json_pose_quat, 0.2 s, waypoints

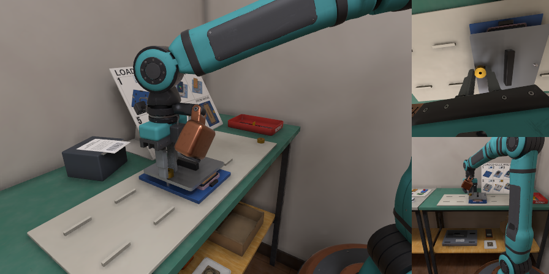R 605 185 59, 0 0 -100, -4 -100 0, 25. Camera 320 574 321, 40 -84 -36, -90 -43 -1
{"arm": {"position": [0.605, 0.185, 0.059], "rotation": [0.001, -1.000, 0.019, -0.001], "gripper": 0.025}}

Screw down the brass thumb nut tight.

{"arm": {"position": [0.605, 0.186, 0.059], "rotation": [0.001, -0.975, 0.222, -0.001], "gripper": 0.018}}
